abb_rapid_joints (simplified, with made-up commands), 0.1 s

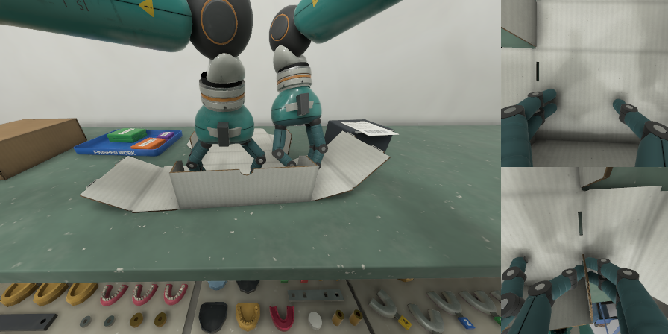R joints 101 30 -102 64 -63 85 -47, 481 -96 894, -30 -13 -95, 10 -99 10, 0, tips 0 -7 144, 12 8 146, -12 9 146. L joints 85 36 -78 97 -111 83 -6, 480 46 881, 22 5 -97, 7 -100 -3, 83, tips 0 51 145, 12 -49 147, -12 -49 146. Torso joints 482. Base. Head 0 30. Camera 198 0 1063, 87 0 -50, 0 -100 0
T_ROB_R: MoveAbsJ [100.9,30.2,-101.8,64.5,-63.1,85.2,-47.0], v10, fine, tool0;
T_ROB_R: g_MoveTo 0.0;
T_ROB_R: Set_thumb [0.0,-6.5,144.0];
T_ROB_R: Set_index [11.5,7.9,146.3];
T_ROB_R: Set_middle [-11.5,8.8,146.3];
T_ROB_L: MoveAbsJ [85.4,36.2,-78.2,97.0,-110.7,82.6,-5.8], v10, fine, tool0;
T_ROB_L: g_MoveTo 82.6;
T_ROB_L: Set_thumb [0.0,50.8,145.4];
T_ROB_L: Set_index [11.5,-48.8,146.7];
T_ROB_L: Set_middle [-11.5,-48.9,146.4];
Set_torso [482.4];
Set_base [0.0,0.0,0.0];
Set_head [0.2,30.0];

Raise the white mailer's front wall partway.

T_ROB_R: MoveAbsJ [101.0,30.3,-101.9,65.0,-63.3,84.8,-46.5], v50, fine, tool0;
T_ROB_R: g_MoveTo 0.3;
T_ROB_R: Set_thumb [0.0,-7.1,144.0];
T_ROB_R: Set_index [11.5,8.5,146.3];
T_ROB_L: MoveAbsJ [85.0,36.3,-78.7,97.0,-111.1,82.3,-5.9], v100, fine, tool0;
T_ROB_L: g_MoveTo 67.4;
T_ROB_L: Set_thumb [0.0,45.8,146.3];
T_ROB_L: Set_index [11.5,-49.3,146.6];
T_ROB_L: Set_middle [-11.5,-49.4,147.1];
Set_torso [481.4];
